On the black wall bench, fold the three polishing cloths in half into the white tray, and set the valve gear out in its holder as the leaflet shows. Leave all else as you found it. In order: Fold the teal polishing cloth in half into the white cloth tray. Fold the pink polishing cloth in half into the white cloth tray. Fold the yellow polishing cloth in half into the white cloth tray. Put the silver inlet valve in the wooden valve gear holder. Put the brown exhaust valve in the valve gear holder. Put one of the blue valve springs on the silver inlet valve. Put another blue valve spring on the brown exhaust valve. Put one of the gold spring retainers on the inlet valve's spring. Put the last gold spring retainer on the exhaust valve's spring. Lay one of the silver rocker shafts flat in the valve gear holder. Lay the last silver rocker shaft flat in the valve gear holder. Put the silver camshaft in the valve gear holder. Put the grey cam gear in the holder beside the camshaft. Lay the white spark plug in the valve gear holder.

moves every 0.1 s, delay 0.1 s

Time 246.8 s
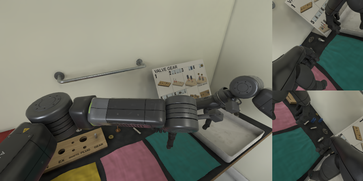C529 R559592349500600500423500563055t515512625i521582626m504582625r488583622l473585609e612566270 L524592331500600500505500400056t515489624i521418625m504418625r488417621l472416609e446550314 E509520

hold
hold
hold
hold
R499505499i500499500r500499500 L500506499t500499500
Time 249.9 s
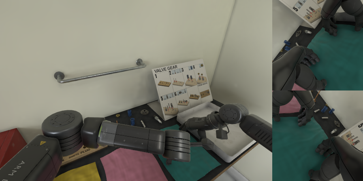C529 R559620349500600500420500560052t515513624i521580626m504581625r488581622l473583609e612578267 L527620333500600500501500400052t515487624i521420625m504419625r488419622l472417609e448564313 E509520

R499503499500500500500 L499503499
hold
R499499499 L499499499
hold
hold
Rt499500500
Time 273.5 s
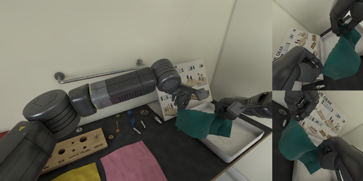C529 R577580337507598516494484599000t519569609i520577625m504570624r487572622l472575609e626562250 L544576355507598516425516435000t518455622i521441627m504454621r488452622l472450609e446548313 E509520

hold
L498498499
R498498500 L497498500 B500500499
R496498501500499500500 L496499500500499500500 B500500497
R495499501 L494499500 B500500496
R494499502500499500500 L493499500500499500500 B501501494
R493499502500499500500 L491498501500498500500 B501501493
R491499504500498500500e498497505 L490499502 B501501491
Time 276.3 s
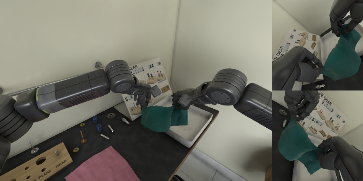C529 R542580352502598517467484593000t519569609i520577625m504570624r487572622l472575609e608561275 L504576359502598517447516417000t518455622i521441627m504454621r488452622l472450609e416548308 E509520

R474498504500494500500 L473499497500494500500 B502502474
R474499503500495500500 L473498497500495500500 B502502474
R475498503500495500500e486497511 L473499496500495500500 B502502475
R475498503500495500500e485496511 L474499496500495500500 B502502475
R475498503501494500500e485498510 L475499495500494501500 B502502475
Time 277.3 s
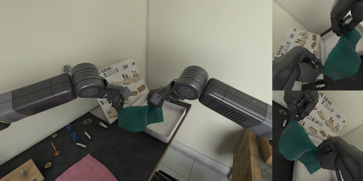C529 R517580356499598517450484585000t519569609i520577625m504570624r487572622l472575609e593560286 L479576356499599517463516408000t518455622i521441627m504454621r488452622l472450609e397549299 E509520

R479498499500495500500 L479499493500495500500 B502502478
R480499499501495500500 L480498493500495500500 B501502479
R481499499501496500500 L481499493500496501500e487498489 B501502480
R482499498500496500500 L482499493500496501500 B501501481
R482498498500496500500 L483498493500496500500 B502501482
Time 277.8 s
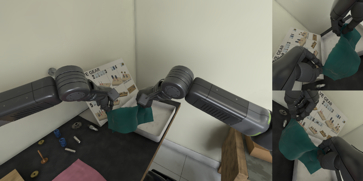C529 R506580356497598517443484581000t519569609i520577625m504570624r487572622l472575609e586560290 L468576354498598517471516406000t518455622i521441627m504454621r488452622l472450609e390550294 E509520

R484500498500497501500 L485499494499496500500 B502501483
R485499498500497501500 L486499494500497500500 B501502484
R486499498500497500500 L487499494500497500500 B501502485
R487498497500497500500 L487498493500497500500 B501501487
R488498497500497500500 L488498494 B501501488
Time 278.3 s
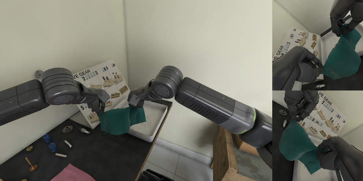C529 R498580356496599517439484578000t519569609i520577625m504570624r487572622l472575609e581560292 L460576351497599517477516404000t518455622i521441627m504454621r488452622l472450609e385550289 E509520

R491499498 L491499495500498501500 B501501489
R492499498501498500500 L492499495500498500500 B501501490
R492499498501498500500 L493499496500498500500 B501500492
R494499498 L495499496 B500500494
R496498498500499500500 L496498496500499500500 B500500495
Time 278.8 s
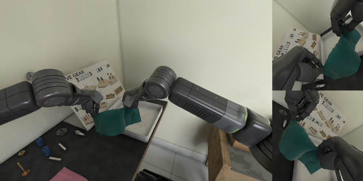C529 R493580355496598517436484575000t519569609i520577625m504570624r487572622l472575609e577560293 L456576349496599516480515403000t518455622i521441627m504454621r488452622l472450609e382551286 E509520

R498498498 L497498497 B500501496
R498498499 L498498498500499500500 B500501497
hold
R500499499
hold
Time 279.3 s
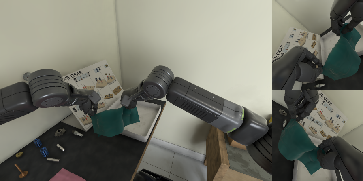C529 R492580355496598517435484575000t519569609i520577625m504570624r487572622l472575609e576560293 L454576349496599516481515403000t518455622i521441627m504454621r488452622l472450609e381551285 E509520

hold
hold
hold
hold
hold
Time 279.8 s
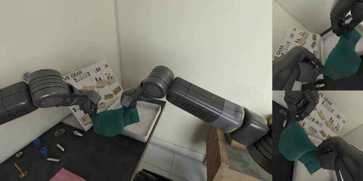C529 R492580355495598517435484575000t519569609i520577625m504570624r487572622l472575609e576560293 L454576349496599516481515403000t518455622i521441627m504454621r488452622l472450609e381551286 E509520

hold
hold
hold
R502499501501501500500 L502499503501501500500
R503499504501503500500 L503499508501503500500
R504499507501505500500 L505499514501505500500
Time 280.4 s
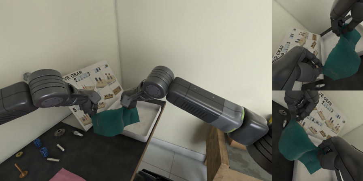C529 R492580356496598517436484575000t519569609i520577625m504570624r487572622l472575609e576560293 L454576349496599517481516403000t518455622i521441627m504454621r488452622l472450609e381551286 E509520

R505499510502506500500 L506498517502506500500
R506499511502507500500 L506498519502507500500
R506499511502507500500 L506498520503508500500
R506498511502507500500 L507499520503508500500
R506499511502508500500 L507499520503507500500
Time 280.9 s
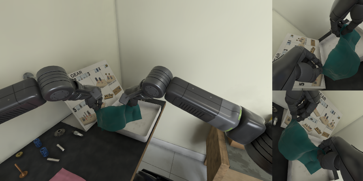C529 R494580361497598520443482580000t519569609i520577625m504570624r487572622l472575609e575559293 L457576358498598519471518406000t518455622i521441627m504454621r488452622l472450609e383552288 E509520

R506499511503508500500 L507499520502507500500
R505499510503507500500 L506498520502507500500
R505499511502507500500 L506499520502507500500
R506499511502507500500 L506499520503507500500
R506499511502507500500 L506499520503507500500e509499508
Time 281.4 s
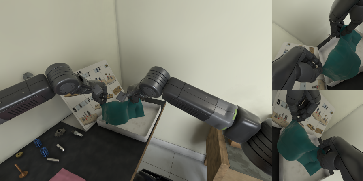C529 R497580367500597524454479586000t519569609i520577625m504570624r487572622l472575609e573559294 L460576369501597523459521411000t518454622i521441627m504454621r488452622l472450609e387554292 E509520

R506499511502507500500 L506498520503507500500
R505499511502507500500 L507498520502507500500
R505499511502507500500 L507499520502507500500
R505499511503507500500 L507498520502507500500
R506499511503507500500 L506498520503507500500i497531485
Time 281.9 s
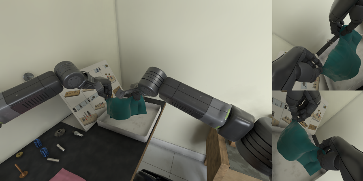C529 R499580373504596526465477591000t519569609i520577625m504570624r487572622l472575609e570558295 L463576380504597526449524418000t518453622i522441627m504454621r488452622l472450609e392554296 E509520

R506499511502507500500 L506499520503507500500
R506499511502507500500 L507500519503507500500
R505500511502506500500 L507500519503507500500t504472480m501504498l500501500
R506502511503506500500 L507501519503506500500t506475482i496528486
R506503511503506499500 L507502519503505500500
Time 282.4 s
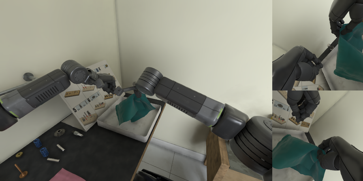C529 R502580379507595529475473593000t519569609i520577625m504570624r487572622l472575609e567558295 L466577390507595529439527426000t516444618i523444626m504456620r488452622l472450609e398555301 E509520

R507504512503506499500e493499501 L507504518503505500500
R506505512503505499500 L508504517503505499500r500497500l500496500
R507506513504505499500 L508505518504505499500e516505508
R507507512504504499500 L509506518504504499500t504477484i496527487m500501500l500497500e517504508
R507507513504504499500 L509507517504504499500t502484489i497522491m499498502
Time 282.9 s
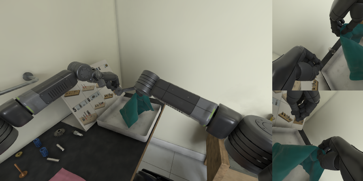C529 R505583386511594533484469594000t519569609i520577625m504570624r487572622l472575609e564558295 L470579400511594533433531433000t516445618i523443626m505458619r488450622l472448609e406558305 E509520

R507508513504504499500 L509508517504504499500t501491493i498517493m499496503
R507508513504504499500 L509508517504504499500t500499497i501514496m499494504
R507508513504504499500 L509507517504503498500t499507501i502510498m499491506
R507507512504503499500 L509507517504503498500t498513503i498503500m499491505
R507507512504503499500e490499501 L509506517504504499500i498502500
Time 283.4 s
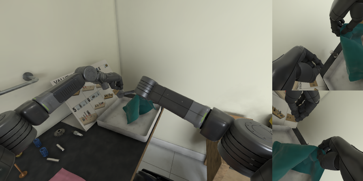C529 R508587393515591538489464593000t519569609i520577625m504570624r487572622l472575609e560561296 L474583409515591538429537439000t516448618i524445627m504457621r488450622l472447609e415561309 E509520

R507508512504504498500e489496500 L509507516504504499500
R506509510504504499500e488498501 L508509513504503499500
R504510506503503499500 L505511508503502499500t500494498i499505498m500501499
R501513499 L501512500t503477490i498514493m501506497
R497515492500501500500 L498515493500501500500t500507503i500501500m500501501
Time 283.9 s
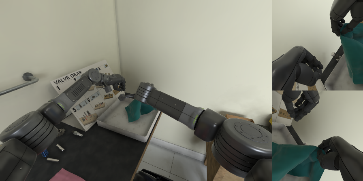C529 R511592399520589542494458591000t519569609i520577625m504570624r487572622l472575609e556561296 L477588417520589542427542446000t514457620i522448626m504449625r488449622l472447609e427564312 E509520

R496516488499500501500 L495516488499501501500t500509503i500499501
R495515486499500501500 L495514486499500501500t500508503
R496514484498500501500 L495513483499500501500
R494513483 L494512482499500501500t500501501
R493511482498500501500 L493512482498500501500
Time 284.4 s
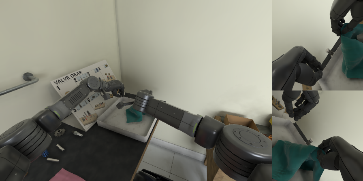C529 R509601394519589541495460591000t519569609i520577625m504570624r487572622l472575609e558565296 L475596413519589541426541446000t514462623i522449626m504450626r488449622l472447609e420569309 E509520

R493510482 L493511483t501500501i499500500
R495508485 L495509485498500500500t501499501
R497506489499500500500 L497506488t501498501e490501496
R498503494 L499502493t501496501i500501500
Lt500496501
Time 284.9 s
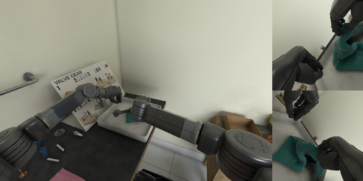C529 R506606387518590539495461592000t519569609i520577625m504570624r487572622l472575609e561569295 L472601406518590538426538445000t515462624i521449626m504450626r488449622l472447609e411572306 E509520

Lt501489496i499507497m501503498
L501499499500500501500t502483493i499510496m501504498
Lt503479490i499512495m501505497
Lt504476489i499514494m500506497
Lt502486493i499509496m500504498
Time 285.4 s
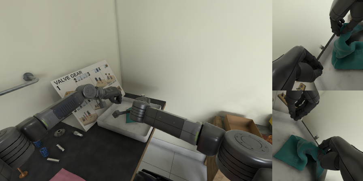C529 R505606387518591538495462592000t519569609i520577625m504570624r487572622l472575609e560569295 L472602405518591538426538445000t514456623i521449626m504451625r488449622l472447609e410572306 E509520

R501498498 L501497498t501496498i498504499m500501500
R502498498 L502497498t500502500i498501500m501500500
R503498498
hold
Lt500499499
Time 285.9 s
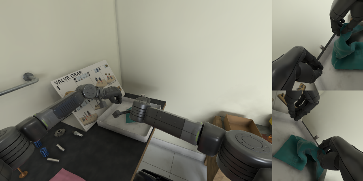C529 R506606387518590538495462592000t519569609i520577625m504570624r487572622l472575609e561569295 L472602405518591538426538445000t514458623i522449626m504451625r488449622l472447609e410572306 E509520

hold
Lm499500500
R501496499 L500497497
R500490499 L499494494
R499481499500500501500 L496490490500501499500i500501500m500499500r500499500l500499500
R498473498 L494486485t500501500i500497500m500496500r500497500l500497500
R498469498 L492484483500501498500t500506501i500493501m500492501r500493500l500494500
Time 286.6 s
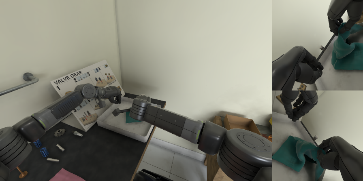C529 R505603386518591538495462592000t519569609i520577625m504570624r487572622l472575609e561568295 L471600403518591538426538445000t514459623i522450626m504451625r488449622l472447609e408571305 E509520

R497468499499500501500 L492484482501502498500t500507501i501490501m500491501r500492500l500494500
R498468499 L492484483i499493500l500494500
R498468499 L492485483500501499500t501505500i499495499m500496500r500495500l500495500
R498467499500500501500 L493484482500501499500t501504501i499497499m500496500r500496500l500495500
R498468498e496480500 L492484482500502498500i500497500r500496500l500496500
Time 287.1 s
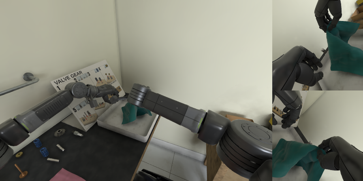C529 R504588387517591537496463593000t519569609i520577625m504570624r487572622l472575609e560561296 L467593396522590538426541447011t514466624i521440626m504441626r488440622l472438609e399570300 E509520

R497469495500500502500e497478500 L492485481500502497500t500504501i500496500m500496500r500496500l500496500
R497471493e498481499 L491488479500502497500l500497500
R496473490501499502500 L491491477501502497500t500504500i500496500m500496500r500496500l500496500
R495475487501498503500 L490493475502503496500
R494475484501498504500 L490496473502503495500t500503500i500497500m500496500r500497500l500497500
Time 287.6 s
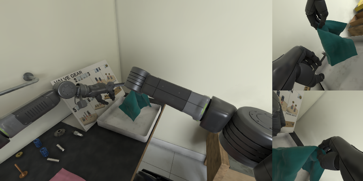C529 R502574385515591538496463593000t519569609i520577625m504570624r487572622l472575609e559552296 L463587386527588538426544449021t515472625i521435625m504435625r488434622l472432609e390569293 E509520

R494477481501499504500 L490497472501503494500t500503500i500497500r500497500l500497500e478502477
R492478479501499504500 L489499471501503493500t500503500i500497500m500497500r500497500l500497500
R492479478501498504500 L489499470502504493500t500504500i500497500m500497500r500497500l500497500
R492479479501498504500 L489499470502504493500i500497500m500497500r500497500l500497500
R493479479501498504500e504490498 L489499470502504494500t501504500i500496500m500496500r500496500l500496500
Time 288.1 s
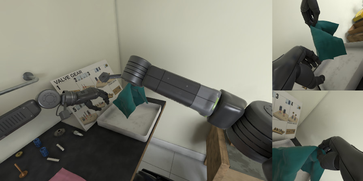C529 R498563376507591540496460592000t519569609i520577625m504570624r487572622l472575609e562548295 L457586373538584539428553455031t514476625i521430626m504430626r488429622l472428609e379570281 E509520

R493479479501498504500 L489500470502504494500
R493478478501498504500 L489499470502504493500t500504500i500496500m500496500r500496500l500496500
R494482480501499504500 L490500473501503494500
R495485485500499503500 L492500479501502495500t500503500i500497500m500497500l500497500
R497490490500499502500 L496499486501502497500r500499500
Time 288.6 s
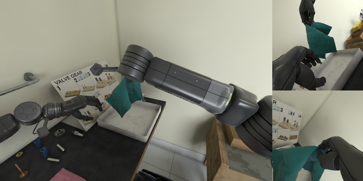C529 R493553367500591542496458591000t519569609i520577625m504570624r487572622l472575609e565544295 L452586359549578540432562461042t515481625i521425626m504425626r488424622l472422609e370571268 E509520

hold
hold
hold
hold
hold
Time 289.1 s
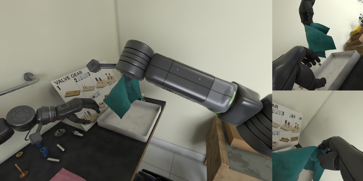C529 R492551364498591542496458591000t519569609i520577625m504570624r487572622l472575609e565543294 L451586356552576539433565463045t515483625i521423626m504423626r488423622l472421609e369571264 E509520

hold
hold
hold
hold
hold
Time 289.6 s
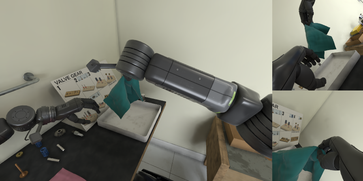C529 R492551364498591542496458591000t519569609i520577625m504570624r487572622l472575609e565543294 L451586356552576539433565463045t515483625i521423626m504423626r488423622l472421609e369571264 E509520

hold
hold
hold
hold
hold
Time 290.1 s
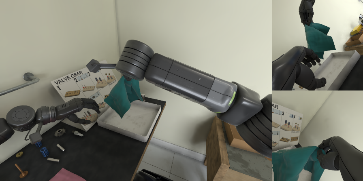C529 R492551364498591542496458591000t519569609i520577625m504570624r487572622l472575609e565543294 L451586356552576539433565463045t515483625i521423626m504423626r488423622l472421609e369571264 E509520

hold
hold
hold
hold
hold
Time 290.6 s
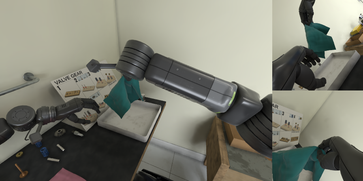C529 R492551364498591542496458591000t519569609i520577625m504570624r487572622l472575609e565543294 L451586356552576539433565463045t515483625i521423626m504423626r488423622l472421609e369571264 E509520

hold
hold
hold
hold
hold
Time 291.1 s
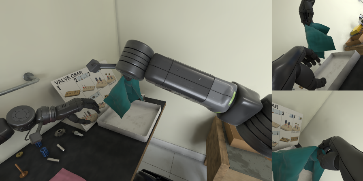C529 R492551364498591542496458591000t519569609i520577625m504570624r487572622l472575609e565543294 L451586356552576539433565463045t515483625i521423626m504423626r488423622l472421609e369571264 E509520

hold
hold
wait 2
L500496500497498499500
L500493500495496498500t500501500r500499500
L499489502491495496500
